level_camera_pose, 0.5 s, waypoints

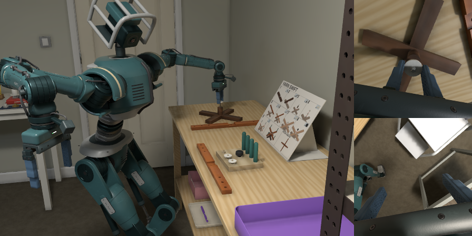R -323 385 794, 0 100 0, -36 0 -93, 110. L 240 555 2039, 4 100 0, -49 2 -87, 33. Base. Camera 659, -1 31 95, 100 3 0
R419596448500600500464500407110 L560639760504600500451502413033 B500500500

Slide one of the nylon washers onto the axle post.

R420596449 L561639760503600500450501413027
